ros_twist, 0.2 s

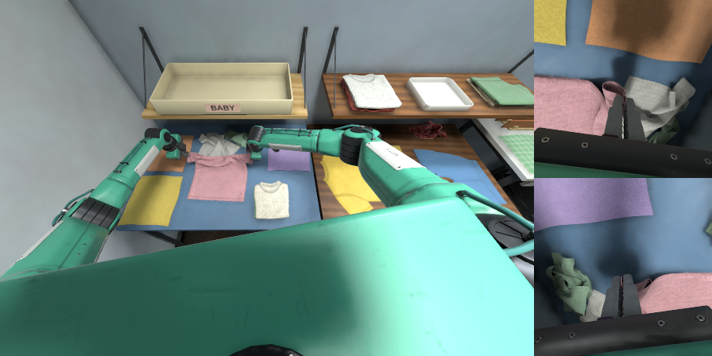R 686 -56 108, 31 5 -95, -93 19 -30, 3. L 755 294 111, 29 -16 -94, 94 -15 31, 4. Base. Camera 123 -11 846, 49 -9 -87, -18 -98 0

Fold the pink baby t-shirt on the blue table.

right_twist: {linear: {x: -0.047, y: -0.001, z: -0.064}, angular: {x: -0.01, y: 0.45, z: 0.00}}
right_gripper: {position: 0.001}
left_twist: {linear: {x: -0.047, y: 0.017, z: -0.070}, angular: {x: 0.16, y: 0.42, z: 0.00}}
left_gripper: {position: 0.002}
cmd_vel: {linear: {x: 0.000, y: 0.000}, angular: {z: 0.00}}
